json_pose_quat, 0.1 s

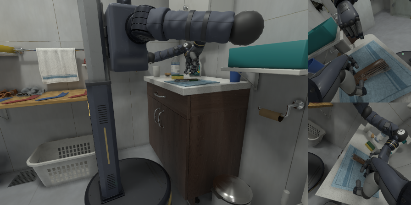R 390 -89 952, 0 -1 -100, 22 98 -1, 14, tips 17 26 106, 17 67 108, 6 43 74, -10 40 66, -21 39 59. L 475 41 905, -18 0 -98, 7 100 -1, 25, tips 16 -19 108, 16 -74 108, 6 -43 74, -10 -41 66, -22 -39 59. Base. Camera -173 -810 1000, 40 88 -26, 91 -42 -3
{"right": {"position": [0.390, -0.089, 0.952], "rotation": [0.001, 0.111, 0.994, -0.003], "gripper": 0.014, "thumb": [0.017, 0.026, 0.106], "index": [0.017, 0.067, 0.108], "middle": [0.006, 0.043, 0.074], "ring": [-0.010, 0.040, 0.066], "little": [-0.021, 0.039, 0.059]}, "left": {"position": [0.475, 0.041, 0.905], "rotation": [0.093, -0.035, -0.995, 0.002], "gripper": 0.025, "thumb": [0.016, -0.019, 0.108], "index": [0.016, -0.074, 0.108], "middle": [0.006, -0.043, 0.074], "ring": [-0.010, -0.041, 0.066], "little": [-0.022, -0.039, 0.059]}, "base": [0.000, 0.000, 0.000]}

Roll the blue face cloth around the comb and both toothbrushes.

{"right": {"position": [0.388, -0.060, 0.949], "rotation": [-0.001, 0.098, 0.995, -0.012], "index": [0.017, 0.068, 0.108], "middle": [0.006, 0.044, 0.074], "little": [-0.021, 0.040, 0.060]}, "left": {"position": [0.488, 0.056, 0.911], "rotation": [0.076, -0.032, -0.996, 0.017], "gripper": 0.020, "thumb": [0.016, -0.021, 0.107], "index": [0.016, -0.074, 0.107], "little": [-0.021, -0.039, 0.059]}}
